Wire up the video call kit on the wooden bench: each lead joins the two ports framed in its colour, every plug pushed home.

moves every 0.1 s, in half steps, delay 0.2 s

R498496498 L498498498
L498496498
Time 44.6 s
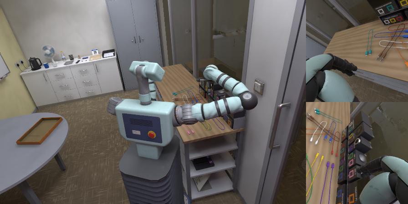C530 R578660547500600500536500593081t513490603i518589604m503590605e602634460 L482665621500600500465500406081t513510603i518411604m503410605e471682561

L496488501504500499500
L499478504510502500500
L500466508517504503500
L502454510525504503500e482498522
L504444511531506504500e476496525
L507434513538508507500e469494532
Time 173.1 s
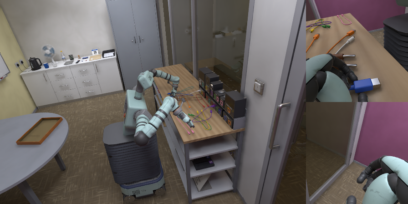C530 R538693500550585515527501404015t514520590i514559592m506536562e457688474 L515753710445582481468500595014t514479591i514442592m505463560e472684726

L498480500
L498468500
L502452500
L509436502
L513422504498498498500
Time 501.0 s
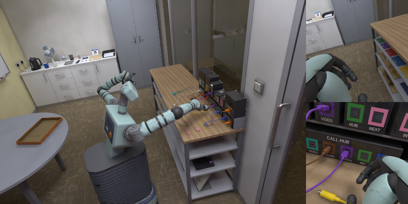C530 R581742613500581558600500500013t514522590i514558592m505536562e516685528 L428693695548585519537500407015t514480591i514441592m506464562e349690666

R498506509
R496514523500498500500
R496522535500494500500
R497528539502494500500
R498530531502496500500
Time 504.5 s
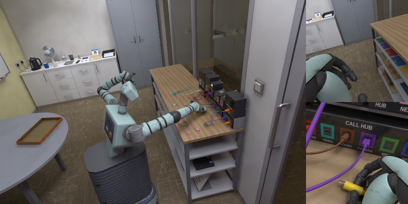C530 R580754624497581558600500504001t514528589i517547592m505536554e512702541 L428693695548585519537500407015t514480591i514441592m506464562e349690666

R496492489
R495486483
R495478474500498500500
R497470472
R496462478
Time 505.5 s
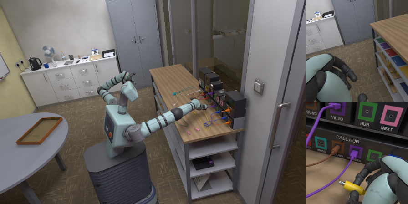C530 R580742618497581558600500505001t514528589i517547592m505537553e515690532 L428693695548585519537500407015t514480591i514441592m506464562e349690666

hold
R480476492
R458454483
R443436478t502511496i501489493
R434426476t502513494i501487491
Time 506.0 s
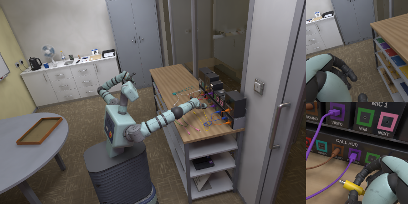C530 R578738616497581558600500505001t515528589i517547592m505537553e516686530 L428693695548585519537500407015t514480591i514441592m506464562e349690666

R433420478t503515492i503485489e478424468
R435418480500498500500t503517491i504484488
R440416483t503519489i505482486
R445412488t503521488i505481485
R449408491
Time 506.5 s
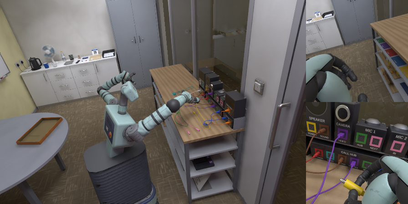C530 R561718611498581559600499505001t516529589i516547591m505537553e511665519 L428693695548585519537500407015t514480591i514441592m506464562e349690666

R454406494t502520488
R457404498i505480484
R459402500t502518489i505481486m500501499
R461402499t502515492i504485489
R463404499t501513494i503486491
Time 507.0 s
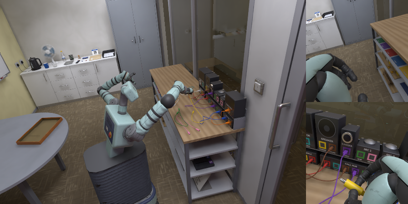C530 R549696610497581558600500505000t516529589i516547591m505537553e503652513 L428693695548585519537500407015t514480591i514441592m506464562e349690666

R464402501t502515492i504484489
R464406501t502517490i504482487e480482510
R469426500t502519488i505481484e486490511
R481450497t502520488i505480484e494496509
R491474498e500500508
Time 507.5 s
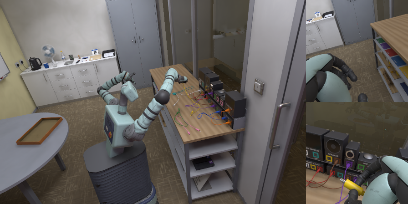C530 R539669611497581558600500506001t516529589i515547591m505538552e495644512 L428693695548585519537500407015t514480591i514441592m506464562e349690666

Rt502518489i504481485e501502506
Rt502515492i504485489
Rt501510495i503488492m500500499
Rt501508497i502490494
R497496496
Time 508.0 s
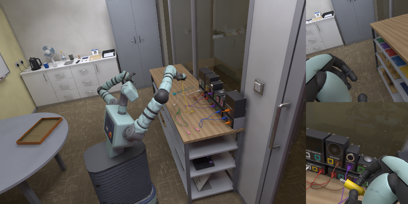C530 R536663611497581558600500506001t516529590i515547591m505538552e494643513 L428693695548585519537500407015t514480591i514441592m506464562e349690666

Rt501509496m500500501
B500501500
B502505498
B504512497
B507518495
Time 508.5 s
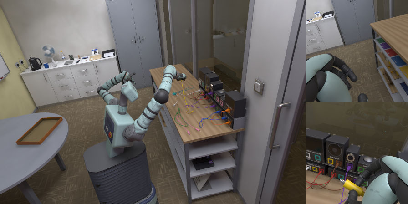C530 R536663611497581558600500506002t516528590i516547591m505538552e494643513 L428693695548585519537500407015t514480591i514441592m506464562e349690666

B509524494
B511529492
B513535491
B515540489
B516544488
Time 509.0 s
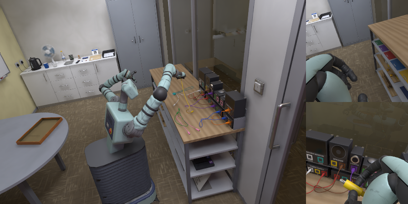C530 R536663621498581558600500503002t516528590i516547591m505538552e492643523 L430693707549585518535500406015t514480591i514441592m506464562e350690679

B518549487
B520553486
B521556485
B522559484
B524562483
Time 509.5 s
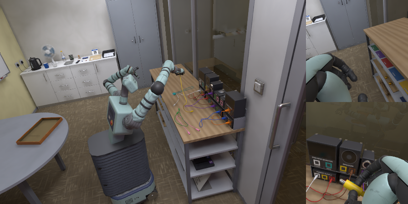C530 R537663642501581558600500498002t516528590i516547591m505538552e488643545 L435693734550585515530500405015t514480591i514441592m506464562e354690708

B525564482
B525565482
B525566482
B525567482
B525567482
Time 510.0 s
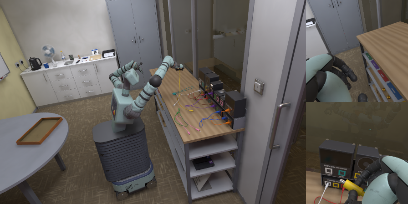C530 R540663670505581558600500491002t516528590i516547591m505538552e485643575 L445693768551585512524500403015t514480591i514441592m506464562e362690747

B525566483
B525564483
B524562483
B523561483
B522558484
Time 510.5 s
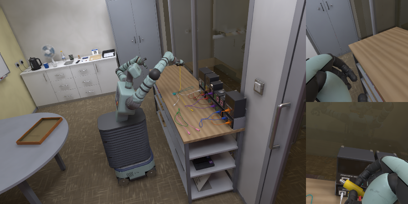C530 R545663698509581558599500485002t516528590i516547591m505538552e483643608 L457693803551585508517500401015t514480591i514441592m506464562e372690787

B520554485
B519551487
B517546488
B515541489
B514537490
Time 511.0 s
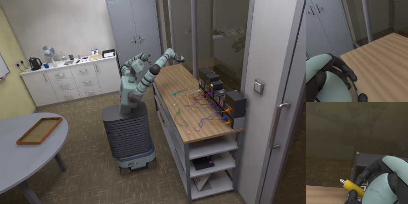C530 R550663722512581557598500479002t516528590i516547591m505538552e483643635 L468693831552585505511500401015t514480591i514441592m506464562e383690821

B512532491
B510526493
B507520495
B505514496
B503508497
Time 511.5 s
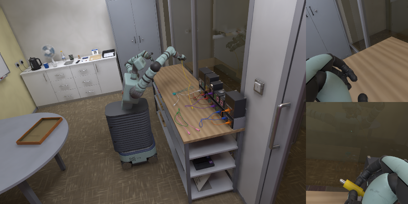C530 R554663734514581557597500476002t516528590i516547591m505538552e485643652 L476694846552585504508499400015t514480591i514441592m506464562e392690842

hold
hold
hold
hold
hold
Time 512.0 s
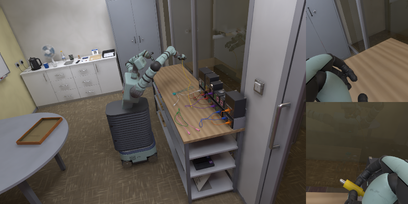C530 R555663736515581557597500475002t516528590i516547591m505538552e485643656 L477693849552585503507500400015t514480591i514441592m506464562e393690846

hold
hold
hold
hold
hold
